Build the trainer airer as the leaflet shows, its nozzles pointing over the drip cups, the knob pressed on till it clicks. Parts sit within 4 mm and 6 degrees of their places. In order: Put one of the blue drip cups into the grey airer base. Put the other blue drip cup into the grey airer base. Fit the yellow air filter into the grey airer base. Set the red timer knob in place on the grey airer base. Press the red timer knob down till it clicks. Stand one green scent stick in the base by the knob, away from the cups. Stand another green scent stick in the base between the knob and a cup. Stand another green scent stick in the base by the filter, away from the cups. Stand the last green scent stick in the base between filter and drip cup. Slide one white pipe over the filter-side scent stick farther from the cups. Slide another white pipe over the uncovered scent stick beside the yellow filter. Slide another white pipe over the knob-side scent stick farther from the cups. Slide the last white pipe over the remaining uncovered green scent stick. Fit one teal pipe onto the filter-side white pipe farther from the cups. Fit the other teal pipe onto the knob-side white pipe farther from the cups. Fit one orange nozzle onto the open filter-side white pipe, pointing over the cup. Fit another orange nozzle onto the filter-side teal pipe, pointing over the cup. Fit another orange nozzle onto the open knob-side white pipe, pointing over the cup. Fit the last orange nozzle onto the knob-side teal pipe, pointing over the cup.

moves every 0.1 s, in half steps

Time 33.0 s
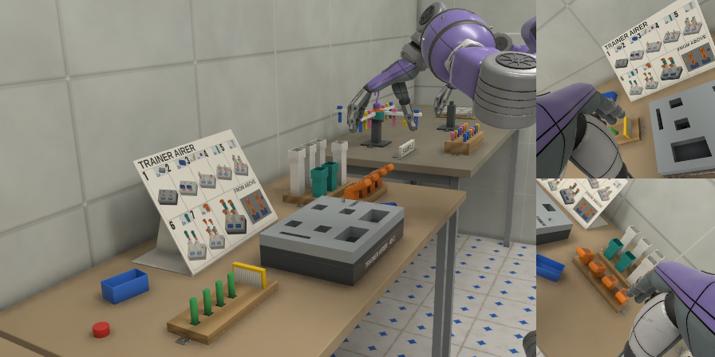C515 R641566665500600499403500523096t515488623i521606624m504606625r487607622e716559631 L556548531500600500597500477096t515512623i521394624m504394625r487393622e586522453

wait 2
Ri501500500r500489501
Ri502500500m501500500r500458494
Rm502500500r502436467
Rm502500500r503448447
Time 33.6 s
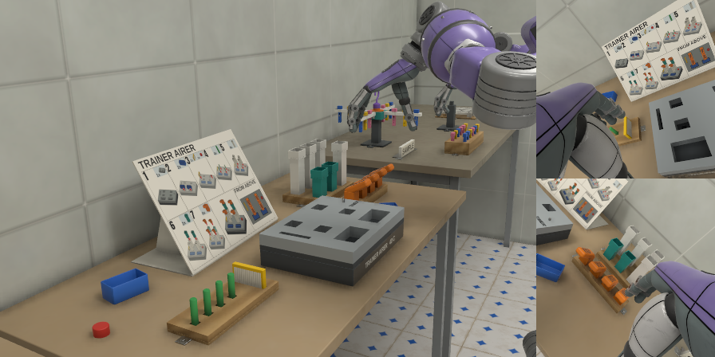C515 R641566665500600499403500523096t515488623i523605624m505606625r488564614e716559631 L556548531500600500597500477096t515512623i521394624m504394625r487393622e586522453

Ri501500500r502476456
Rr501496478
Rr500499493
Ri500498501r500500495
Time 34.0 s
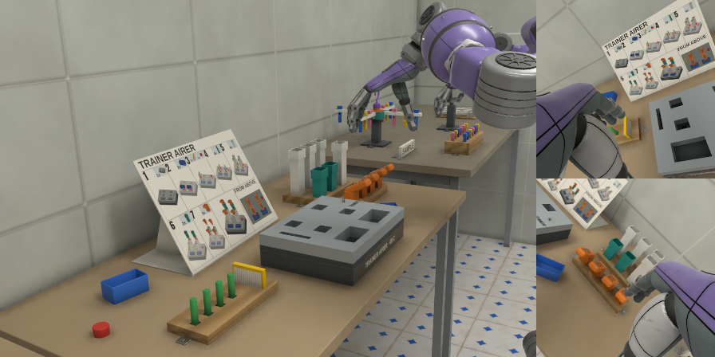C515 R641566665500600499403500523096t515488623i524605624m506606625r490539570e716559631 L556548531500600500597500477096t515512623i521394624m504394625r487393622e586522453

R490506495t500506501i500491501m500494500r500501496 L492502496500506500500
R476518485500498500500t500511501i500486501m500488500 L480506490500514500500
R454534468500494500500t500511501i500488500m500488500 L462512481500526500500
R432552452500490500500t500513500i500490499m500488500 L445516472500538500500
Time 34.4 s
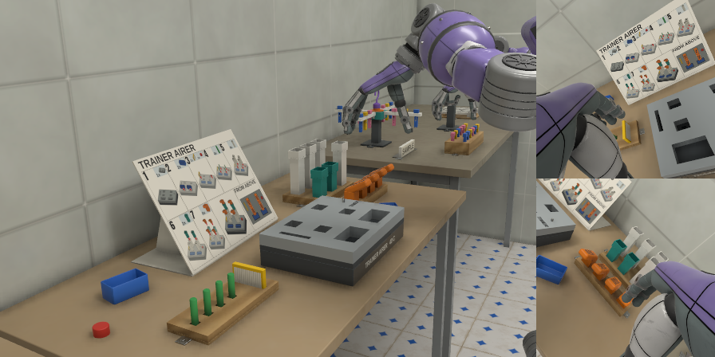C515 R636569662500600499402500521082t515497624i524592626m506596625r490540566e715560631 L553549530500600500595500468096t515512623i521394624m504394625r487393622e588523450

R415562443500490500500t500511500i500496500m500489500 L432518465500546500500
R409566439500490500500t500506500i500496500m500495500 L425520461500550500500
R410566441501490502500m501500500 L425522461500550500500
R407568439501488502500t500507500i500494500m500498500r500500499e448522508 L422522460500552500500
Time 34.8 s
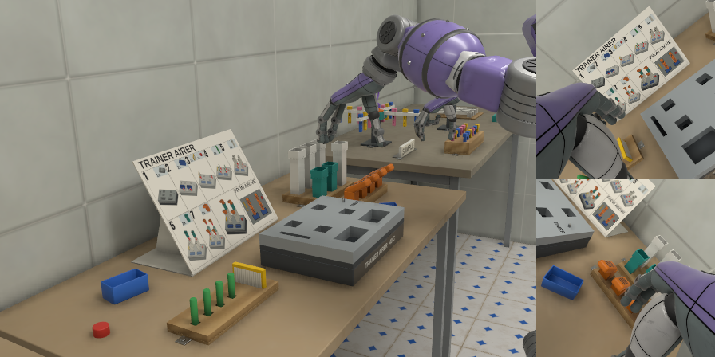C515 R618582650501600500401501514065t515507624i523586625m506588625r490540566e709562633 L538554522501600499579499438096t515512623i521394624m504394625r487393622e592524444

R407568439501488502500t500501500i500499500m500499500r501500500e439526505 L423520462503552501500
R406568438501488502500t500507500i500497500m500495500r500500499e431530501 L423520462501552502500
R406570438501490502500t500498500i500502500m500499500r500500501e426534492 L425522461501552502500
R407568439499490503500e421538481 L428520464501550502500
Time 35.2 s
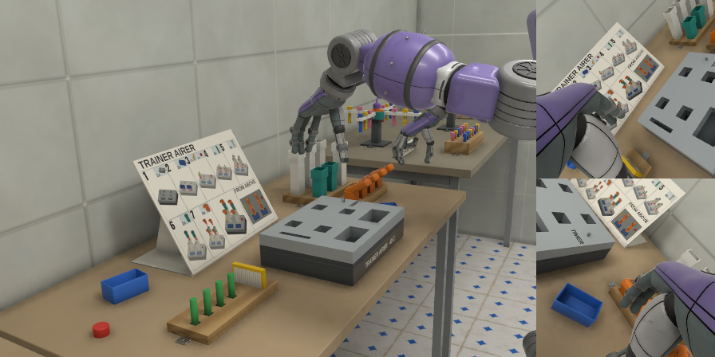C515 R599597638501600500400501506058t515512624i523583625m506585625r490540565e695568634 L522558514501600500551500414096t515512623i521394624m504394625r487393622e589525449

R413568444499490503500 L442516470501540502500
R415572445500490500500 L457514478499530503500
R439564461501492502500 L477506486499516503500
R468554479501496502500
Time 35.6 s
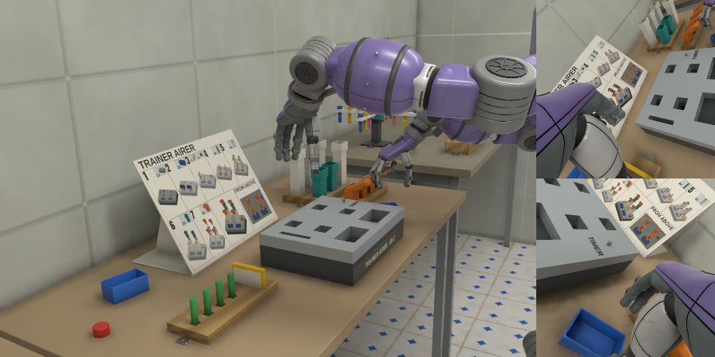C515 R583610627501600500400501499062t515509624i523585625m506585625r490540566e680575628 L513560510500600501531500405096t515512623i521394624m504394625r487393622e584524459

R492538494 L499500498498502501500
R500518500
hold
hold
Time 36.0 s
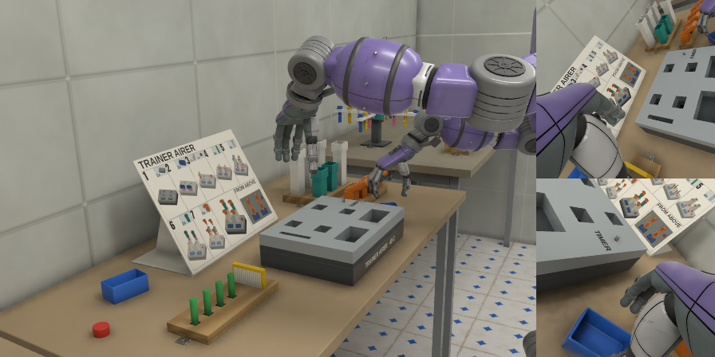C515 R582615627500600500400500499062t515509624i523585625m506585625r490540566e680576626 L513560510500600500530500405096t515512623i521394624m504394625r487393622e584524459

R500502500
R500512500
R500526500
R500536500
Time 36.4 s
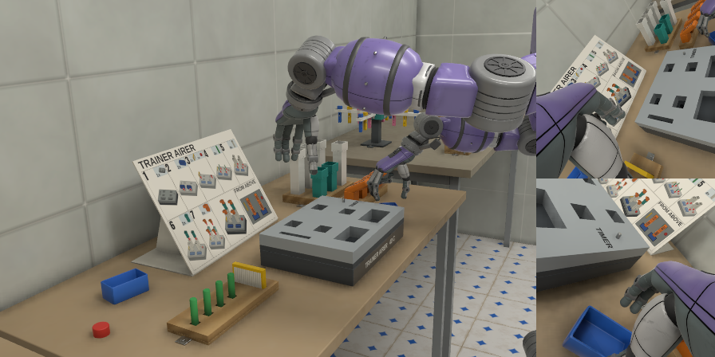C515 R582618627500600500400500499062t515509624i523585625m506585625r490540566e680577626 L513560510500600500530500405096t515512623i521394624m504394625r487393622e584524459

R500538500
R500534500
R500528500
R500516500
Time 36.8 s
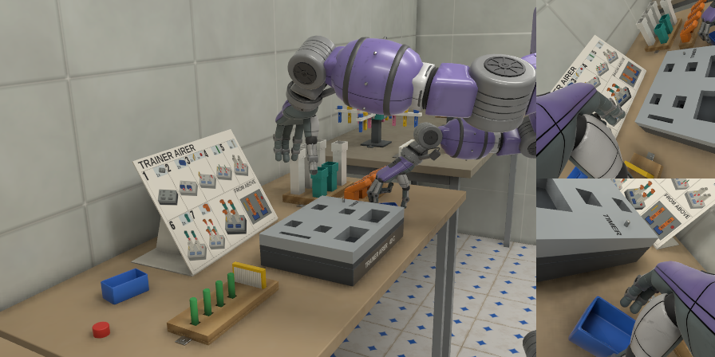C515 R582625627500600500400500499062t515509624i523585625m506585625r490540566e680578624 L513560510500600500530500405096t515512623i521394624m504394625r487393622e584524459

hold
hold
Rt500503500i500497500m500497500
Rt500505500i500495500m500495500
Rt500505500m500495500
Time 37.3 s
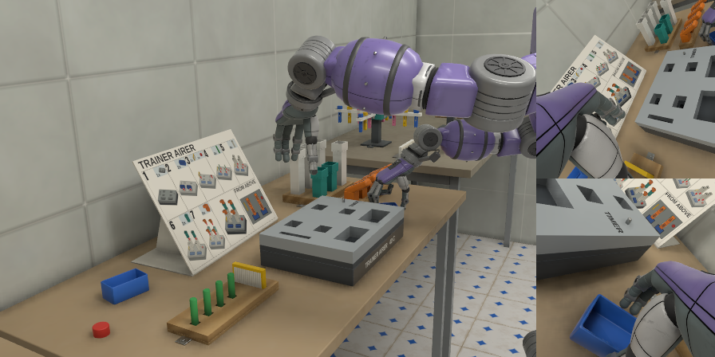C515 R582626627500600500400500499055t515512624i523582625m506582625r490540566e680578624 L513560510500600500530500405096t515512623i521394624m504394625r487393622e584524459

Rt500505500i500495500m500495500
Rt500504500i500495500m500495500
Rt500504500i500495500m500495500
Rt500499500i500495500m500495500
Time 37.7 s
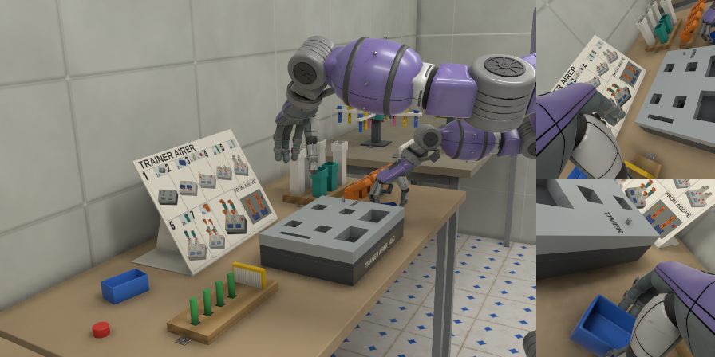C515 R582626627500600500400500499048t515514624i524577625m506577626r490540566e680578624 L513561510500600500530500405096t515512623i521394624m504394625r487393622e584524459

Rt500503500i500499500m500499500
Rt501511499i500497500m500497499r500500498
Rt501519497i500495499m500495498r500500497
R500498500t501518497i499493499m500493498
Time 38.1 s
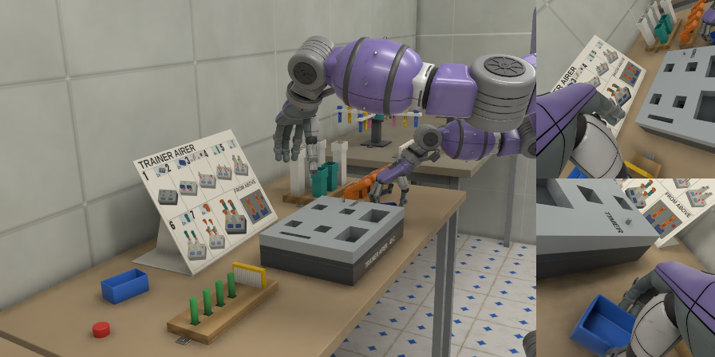C515 R582626627500600500400500499046t515517624i524577626m506577625r490540564e680578624 L513561510500600500530500405096t515512623i521394624m504394625r487393622e584524459

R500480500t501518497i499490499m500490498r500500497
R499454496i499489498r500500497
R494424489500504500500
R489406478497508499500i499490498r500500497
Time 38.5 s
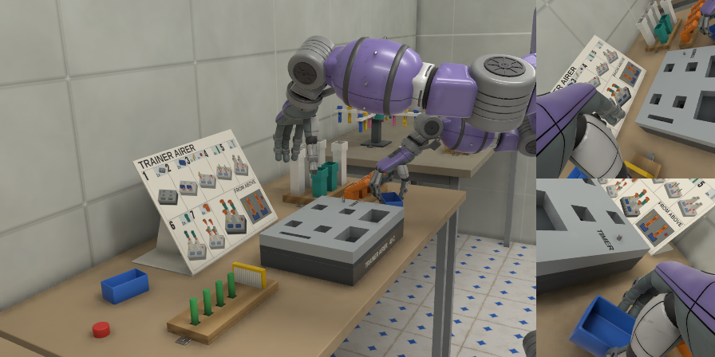C515 R581614625500600500400500500045t515516624i524576625m507576626r490540561e680577625 L513560510500600500530500405096t515512623i521394624m504394625r487393622e584524459

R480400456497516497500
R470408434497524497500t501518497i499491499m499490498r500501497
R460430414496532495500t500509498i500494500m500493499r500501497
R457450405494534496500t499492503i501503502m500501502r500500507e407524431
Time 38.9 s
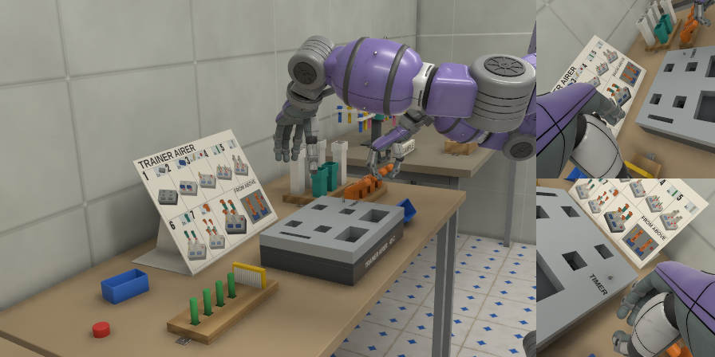C515 R575598611502600497402503519013t516536621i523564624m506564623r490541558e667579621 L513560510500600500530500405096t515512623i521394624m504394625r487393622e584524459

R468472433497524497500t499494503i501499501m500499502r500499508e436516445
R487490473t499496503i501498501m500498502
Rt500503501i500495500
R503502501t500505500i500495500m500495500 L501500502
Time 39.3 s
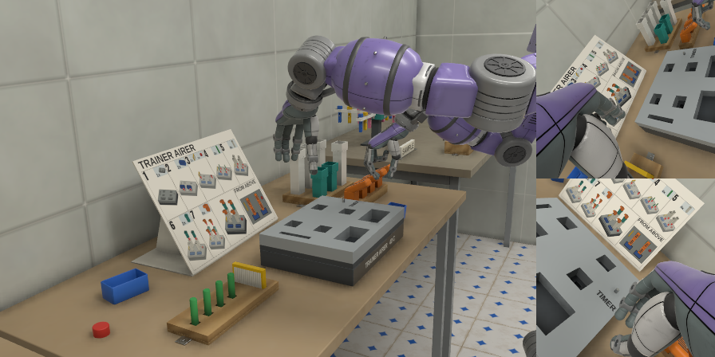C515 R572595605503600496403504526017t515531625i524563625m506563626r490540566e659581614 L513560510500600500530500405096t515512623i521394624m504394625r487393622e584524459

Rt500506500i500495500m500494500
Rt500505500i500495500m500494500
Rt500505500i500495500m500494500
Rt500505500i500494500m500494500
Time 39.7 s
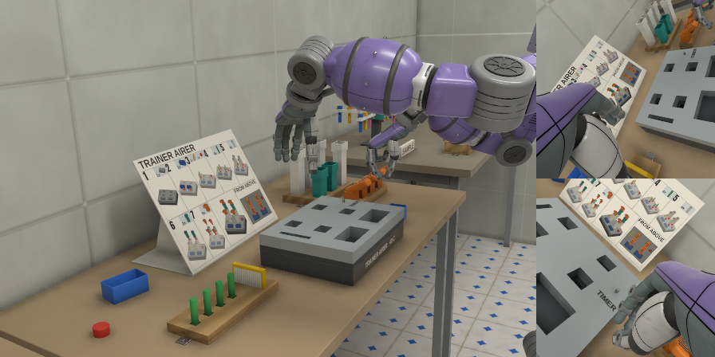C515 R572595604503600496403504526004t515537625i524557626m506555626r490540566e659581614 L513560510500600500530500405096t515512623i521394624m504394625r487393622e584524459

Rt500501500i500498500m500499500
Rt500492500i500507500m500509500
Rt500485500i500514500m500516500
Rt500482500i500518500m500519500
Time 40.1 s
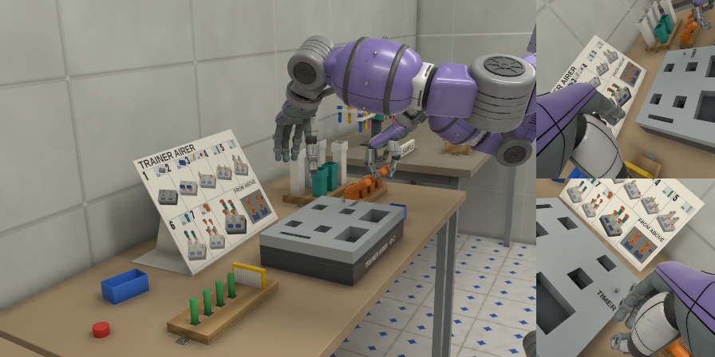C515 R572595605503600496403504526021t515529625i524564626m506565626r490540566e659581614 L513560510500600500530500405096t515512623i521394624m504394625r487393622e584524459

Rt500481500i500519500m500518500
Rt500482500i500518500m500517500
hold
hold
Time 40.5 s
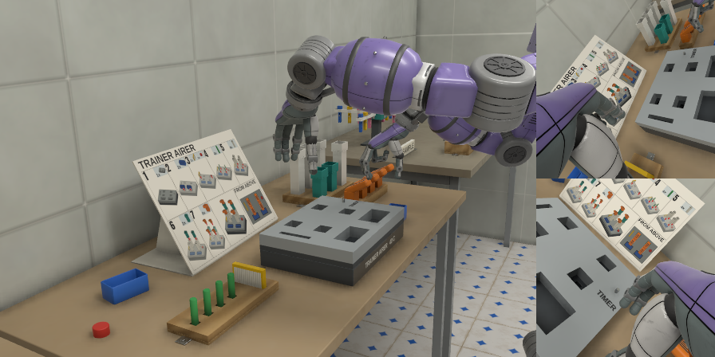C515 R572595605503600496403504525060t515510625i524584626m506584626r490540566e659581614 L513560510500600500530500405096t515512623i521394624m504394625r487393622e584524459

hold
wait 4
R501502504500502500500
R505506509500504500500
R512514517502508499500
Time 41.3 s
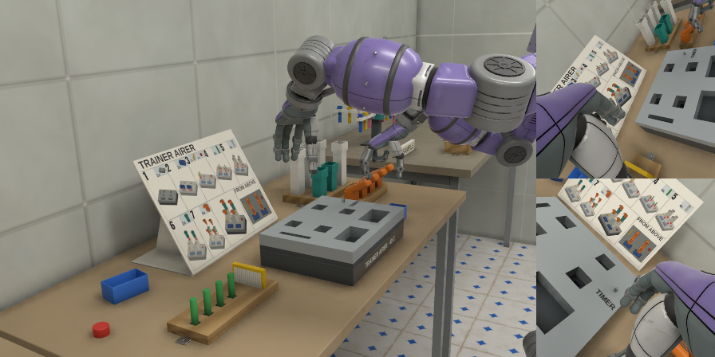C515 R572596605503600496404504527062t515508625i524585626m506585626r490540566e660581614 L513560510500600500530500405096t515512623i521394624m504394625r487393622e584524459

R516520524503510501500
R521526533503514501500
R525530540503516501500
R529534545503518501500
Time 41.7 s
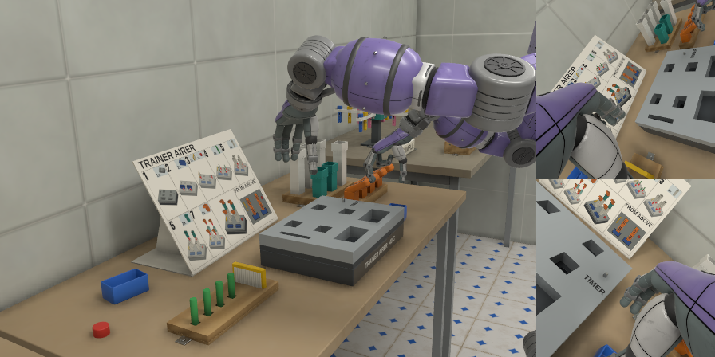C515 R576600612502600497407503535062t515508625i524585626m506585626r490540566e666582615 L513560510500600500530500405096t515512623i521394624m504394625r487393622e584524459

R532538547503520503500
R529538545503518503500
R525538540504516501500
R518538530503512501500
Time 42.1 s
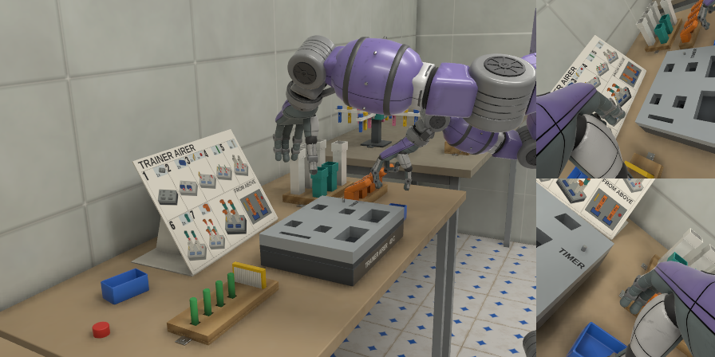C515 R582608621500600499412501547062t515508625i524585626m506585626r490540566e676583615 L513560510500600500530500405096t515512623i521394624m504394625r487393622e584524459

R512538517502508499500 L500502500
R506532506500504500500
R501524502
R500514500
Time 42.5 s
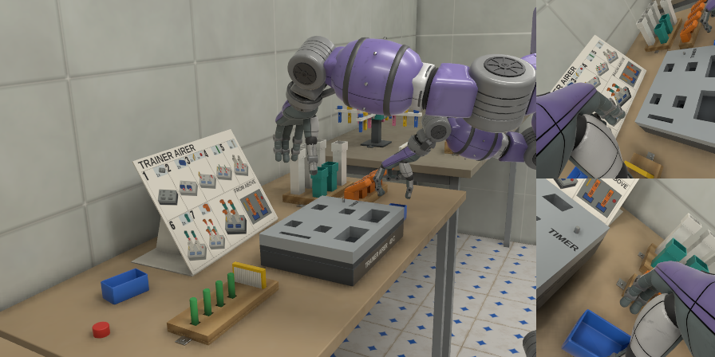C515 R584615623500600500414500551062t515508625i524585626m506585626r490540566e679583614 L513561510500600500530500405096t515512623i521394624m504394625r487393622e584524459

hold
hold
hold
R500512500
R498526501
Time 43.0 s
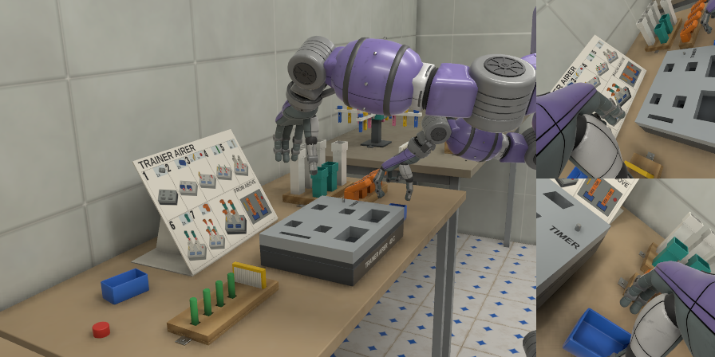C515 R584616623500600500414500551062t515508625i524585626m506585626r490540566e679583613 L513561510500600500530500405096t515512623i521394624m504394625r487393622e584524459

R500536500
R500536500
R500534500
R500526500
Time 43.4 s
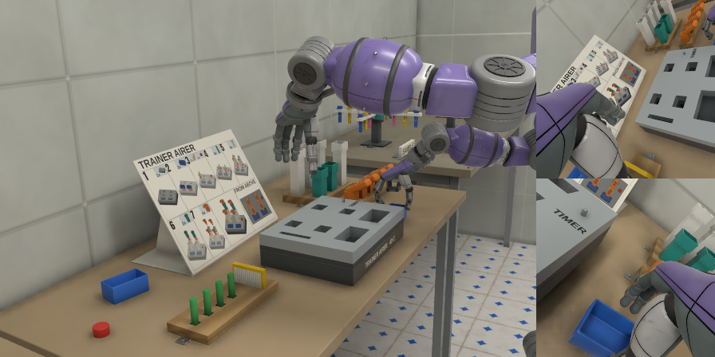C515 R584624623500600500414500551062t515508625i524585626m506585626r490540566e680584612 L513561510500600500530500405096t515512623i521394624m504394625r487393622e584524459

R500516500
R500506500
hold
hold
Rt500504500i500496500m500495500
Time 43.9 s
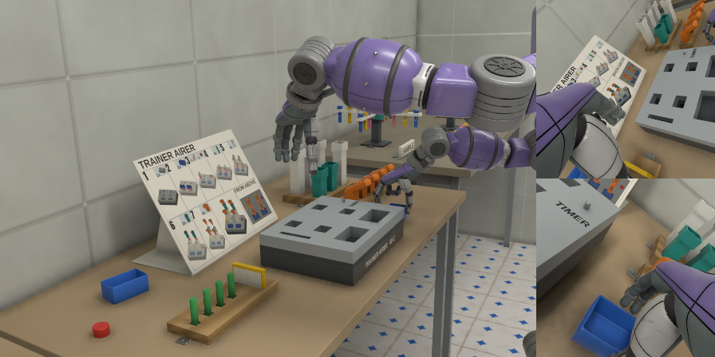C515 R584626623500600500414500551062t515508625i524585626m506585626r490540566e680584611 L513561510500600500530500405096t515512623i521394624m504394625r487393622e584524459

hold
Rt500504500i500496500m500495500
Rt500504500i500495500m500494500
Ri500495500m500494500
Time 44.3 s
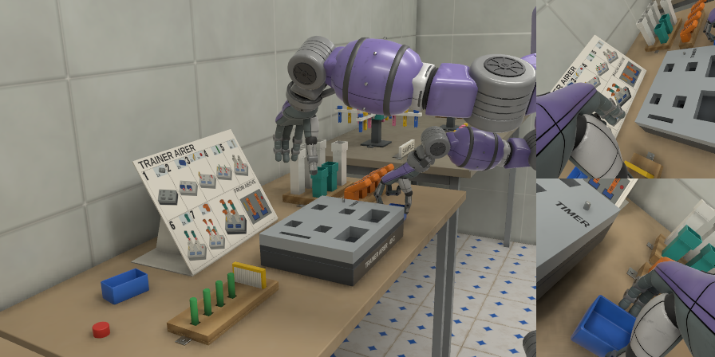C515 R584626623500600500414500551050t516513625i524579626m506578626r490540566e680584611 L513561510500600500530500405096t515512623i521394624m504394625r487393622e584524459

Rt499503500i500495500m500494500
Rt499499500i500494500m500499500
Ri500494499m500500499
Rt500501499i500499499m500498499
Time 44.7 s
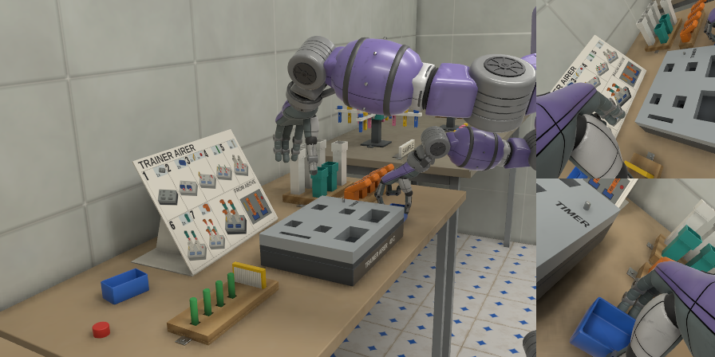C515 R584626623500600500414500551048t515511625i524574625m506576625r490540566e680584611 L513561510500600500530500405096t515512623i521394624m504394625r487393622e584524459

Rt501509499i499498500m500495499r500500499
Rt502517498i499496499m500492498r500500497
Rt502520498i499492499m500491498
R500488500t501518497r500500497
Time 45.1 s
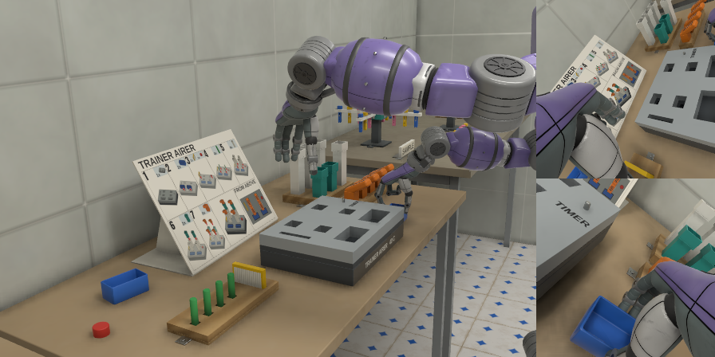C515 R584626623500600500414500551045t516515624i524575625m506575625r490540563e680584611 L513561510500600500530500405096t515512623i521394624m504394625r487393622e584524459

R500466500t501518497i499490498m500489497r500500497
R496436495
R492410488t500518497r500500497
R483392474
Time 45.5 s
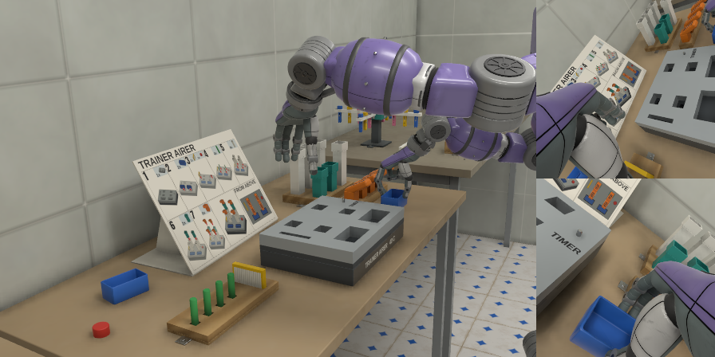C515 R583611622500600500414500551045t515514624i523574625m507574625r490540560e678584613 L513561510500600500530500405096t515512623i521394624m504394625r487393622e584524459

R475394454497500499500i499491499r500501497
R463412430497500497500 L500500500
R451434413497502497500
R442458399497502497500r500501498e406494455
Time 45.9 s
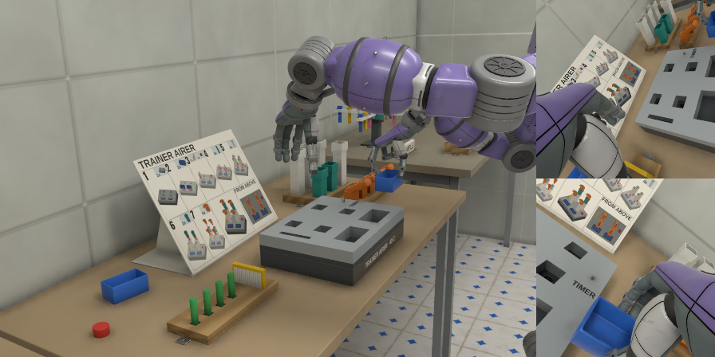C515 R575594607501600498414502551045t515514624i523574626m507574625r490541557e662583609 L513561510500600500530500405096t515512623i521394624m504394625r487393622e584524459

R437480390495502497500e411488457
R437496388495500497500e419480469
R437502388495500497500e419470484
R437502390496500499500e416458493
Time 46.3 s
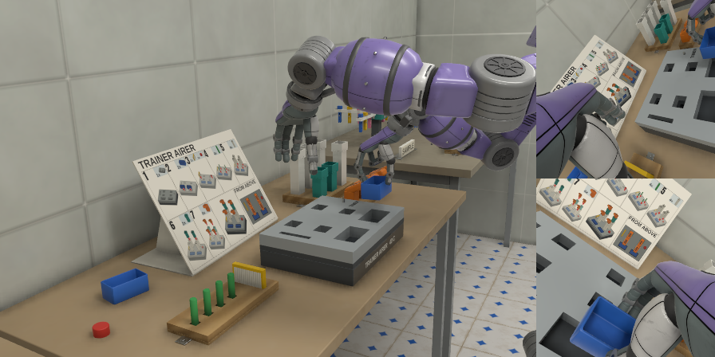C515 R562593584503600495415505552045t515514624i523574626m507574625r490542556e644579603 L513561510500600500530500405096t515512623i521394624m504394625r487393622e584524459

R437504388495502497500e412450493
R437506388493502498500e413446478
R437506390e425454449
R442508397494500500500e443466428
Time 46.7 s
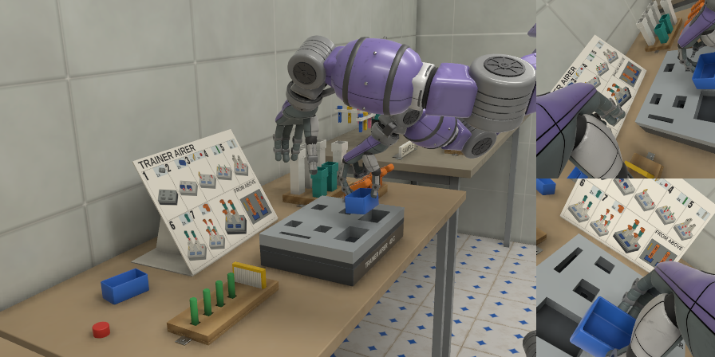C515 R549594561505600493415508553045t515514624i523574626m507574625r490542556e627569597 L513560510500600500530500405096t515512623i521394624m504394625r487393622e584524459

R450516409495500497500e456472428
R465526436496500499500e469476457
R481536468e487488485
R494532489
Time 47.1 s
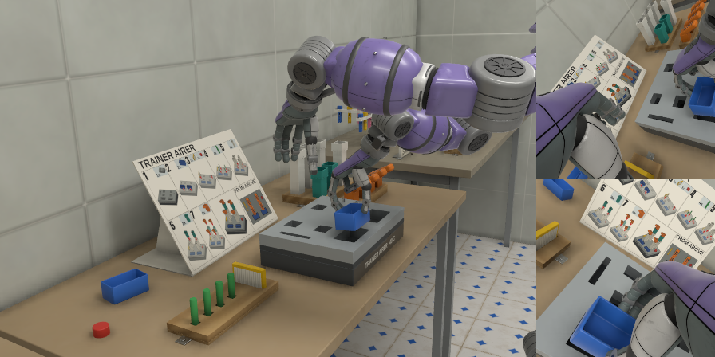C515 R542600550506599491416509553045t515514624i523574626m507574625r490542556e620564587 L513561510500600500530500405096t515512623i521394624m504394625r487393622e584524459

R499520498
R500506500
hold
hold
R499506504
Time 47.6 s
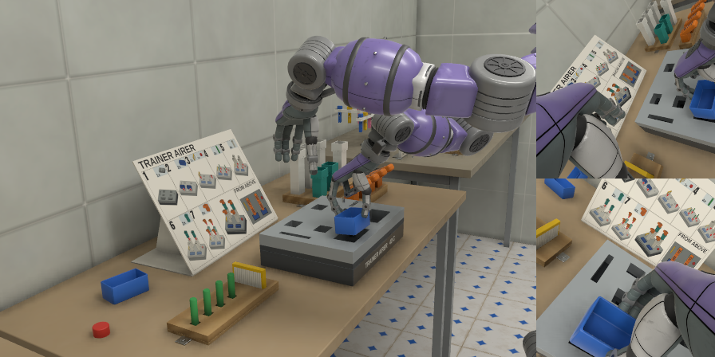C515 R542601550505599491415509553045t515514624i523574626m507574625r490542556e620565587 L513561510500600500530500405096t515512623i521394624m504394625r487393622e584524459

R497512505498502501500
R499516504
R498512501
R499508503
